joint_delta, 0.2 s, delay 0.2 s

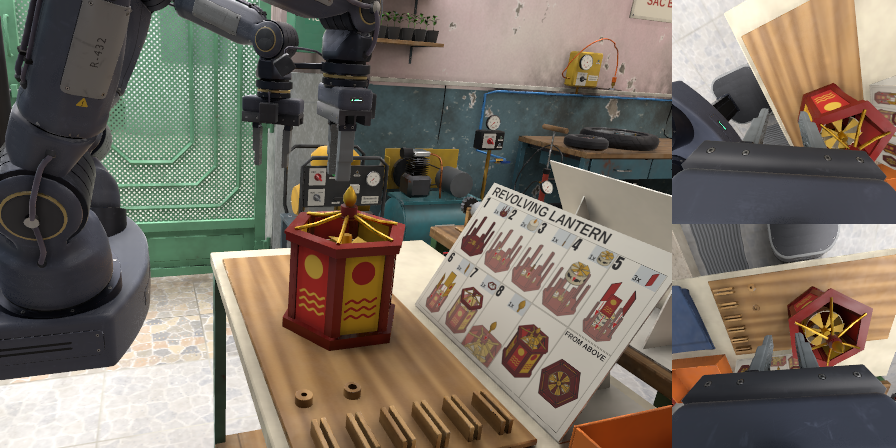R joints 3 19 21 91 -26 79 27, 450 -186 1089, 0 1 -100, 4 100 1, 32. L joints -3 24 28 100 -29 72 -75, 415 98 1045, -1 0 -100, 89 -46 0, 44. Torso joints 522. Base. Camera 181 -894 1251, 34 89 -31, 94 -34 7

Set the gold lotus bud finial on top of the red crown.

R509488497509503500489500 B500500500
